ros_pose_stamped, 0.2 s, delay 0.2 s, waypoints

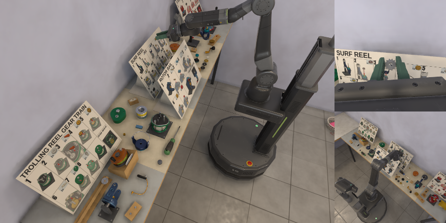R 740 81 1104, 91 24 -34, 25 -97 -1, 24. Base. Camera 229 1155 1822, 24 -59 -77, -92 -39 0
pose: {position: {x: 0.7402, y: 0.0805, z: 1.1035}, orientation: {x: -0.811, y: -0.100, z: -0.571, w: 0.075}}
gripper: {position: 0.0239}
base: {forward: 0.0000, left: 0.0000, turn_left: 0.000}

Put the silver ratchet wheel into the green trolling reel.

pose: {position: {x: 0.7377, y: 0.1121, z: 1.1035}, orientation: {x: -0.812, y: -0.097, z: -0.571, w: 0.075}}
gripper: {position: 0.0000}
